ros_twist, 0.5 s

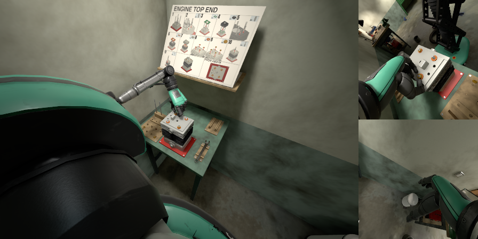R 378 -440 493, 0 0 -100, 100 0 0, 96, tips 15 -12 123, 21 106 124, 4 106 125, -13 107 122, -28 104 102. L 412 405 186, 1 0 -100, 25 97 0, 10, tips 18 -30 106, 17 -65 108, 6 -43 74, -10 -40 66, -22 -39 59. Base. Head 43 45. Camera 64 55 641, 51 48 -71, 68 -73 -1

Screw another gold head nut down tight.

right_twist: {linear: {x: 0.000, y: 0.000, z: 0.000}, angular: {x: 0.00, y: 0.00, z: 0.00}}
right_gripper: {position: 0.096}
right_thumb: {thumb_x: 0.000, thumb_y: 0.000, thumb_z: 0.000}
right_index: {index_x: 0.000, index_y: 0.000, index_z: 0.000}
right_middle: {middle_x: 0.000, middle_y: 0.000, middle_z: 0.000}
right_ring: {ring_x: 0.000, ring_y: 0.000, ring_z: 0.000}
right_little: {little_x: 0.000, little_y: 0.000, little_z: 0.000}
left_twist: {linear: {x: 0.001, y: 0.006, z: 0.000}, angular: {x: 0.01, y: 0.01, z: 1.14}}
left_gripper: {position: 0.009}
left_thumb: {thumb_x: 0.000, thumb_y: 0.000, thumb_z: 0.000}
left_index: {index_x: 0.000, index_y: 0.000, index_z: 0.000}
left_middle: {middle_x: 0.000, middle_y: 0.000, middle_z: 0.000}
left_ring: {ring_x: 0.000, ring_y: 0.000, ring_z: 0.000}
left_little: {little_x: 0.000, little_y: 0.000, little_z: 0.000}
cmd_vel: {linear: {x: 0.000, y: 0.000}, angular: {z: 0.000}}
head: {pan: 0.00, tilt: 0.00}
